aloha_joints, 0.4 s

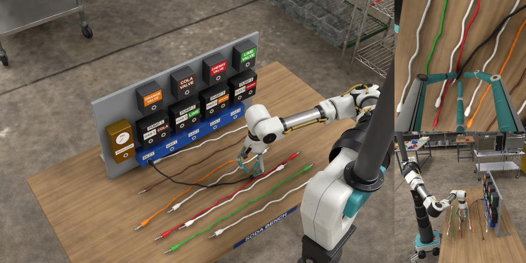R joints 37 55 -69 119 54 -83 82, 431 -248 34, -1 0 -100, 93 -37 -1, 19, tips 0 -17 198, 14 8 198, -13 8 198. Torso joints 469. Base. Camera -214 737 1492, 47 -50 -73, -73 -68 -1
[0.648, 0.966, -1.199, 2.071, 0.939, -1.448, 1.430, 0.11, 0.000, -0.017, 0.198, 0.014, 0.008, 0.198, -0.013, 0.008, 0.198, 0.469, 0.000, 0.000, 0.000]

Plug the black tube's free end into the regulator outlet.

[0.649, 0.940, -1.202, 1.999, 0.935, -1.420, 1.389, 0.14, 0.000, -0.019, 0.199, 0.017, 0.010, 0.199, -0.016, 0.010, 0.200, 0.469, 0.000, 0.000, 0.000]
